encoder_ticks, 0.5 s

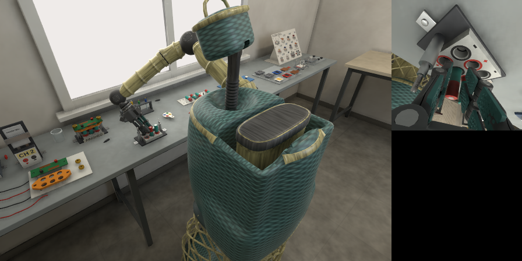R joints 119 0 52 91 143 89 28, 595 105 913, -47 -36 -81, 60 -80 0, 25. Torso joints 566. Base. Camera -427 508 1637, 66 -48 -58, -61 -79 -3
3398,2048,2645,3083,3676,3058,2364,25,566,0,0,2048

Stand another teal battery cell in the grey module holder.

3478,2130,2646,3127,3662,3017,2372,25,566,0,0,2048
